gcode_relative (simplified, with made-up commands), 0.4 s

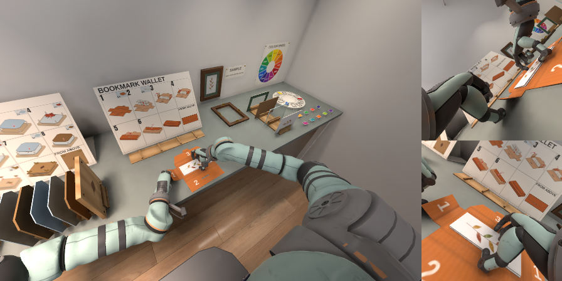R 484 -236 2, -1 29 -96, 100 5 0, 28, tips 13 13 90, 13 69 91, 5 37 54. L 475 -103 28, 63 -29 -72, -65 31 -70, 1, tips 13 -15 104, 16 -27 66, 5 -30 61. Base. Camera 124 -46 580, 57 -41 -72, -53 -85 6

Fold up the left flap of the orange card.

T1 G91 G1 X0.0 Y0.0 Z0.0 A0.0 B0.0 C0.0 S12.8
T2 G91 G1 X0.0 Y-14.6 Z0.6 A0.0 B0.0 C0.0 S1.3
